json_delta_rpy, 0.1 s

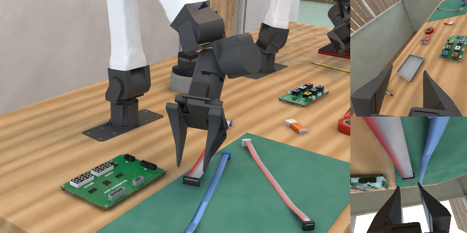R 338 -400 841, 27 -67 -69, 92 39 -2, 44. L 301 387 931, 71 -59 -37, -68 -45 -58, 75. Camera 808 -1002 1242, -60 70 -38, 75 66 2

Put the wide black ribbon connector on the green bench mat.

{"right": {"position": {"x": -2.7, "y": 7.1, "z": 13.6}, "rotation": {"roll": 0.1, "pitch": -0.1, "yaw": 0.0}}}
